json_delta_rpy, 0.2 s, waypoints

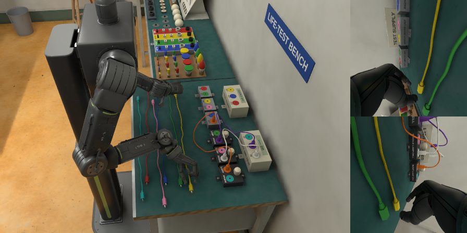R 292 -266 37, 1 -74 -67, 100 2 -1, 14, tips 12 21 104, 13 58 105, 5 36 62, -8 34 56, -18 33 50. L 300 283 36, 0 74 -67, -100 0 0, 13, tips 12 -21 105, 12 -57 106, 6 -36 62, -8 -34 55, -17 -33 50. Base. Camera 157 -894 1050, 8 70 -71, 99 -12 0

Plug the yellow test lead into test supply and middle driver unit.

{"right": {"position": {"x": 0.6, "y": -2.0, "z": -8.1}, "rotation": {"roll": -0.3, "pitch": 1.6, "yaw": 0.0}, "thumb": {"thumb_x": 0.1, "thumb_y": -0.1, "thumb_z": 0.0}, "index": {"index_x": -0.1, "index_y": 0.1, "index_z": 0.0}, "middle": {"middle_x": 0.0, "middle_y": -0.1, "middle_z": 0.5}, "ring": {"ring_x": 0.0, "ring_y": 0.0, "ring_z": 0.1}, "little": {"little_x": 0.1, "little_y": 0.0, "little_z": 0.0}}, "left": {"position": {"x": 0.2, "y": 1.1, "z": -8.2}, "rotation": {"roll": 0.2, "pitch": 1.5, "yaw": -1.0}, "thumb": {"thumb_x": -0.1, "thumb_y": 0.1, "thumb_z": 0.0}, "index": {"index_x": -0.2, "index_y": -0.2, "index_z": 0.0}, "middle": {"middle_x": 0.0, "middle_y": 0.1, "middle_z": 0.0}, "ring": {"ring_x": 0.0, "ring_y": -0.1, "ring_z": -0.1}, "little": {"little_x": 0.2, "little_y": 0.0, "little_z": 0.2}}}
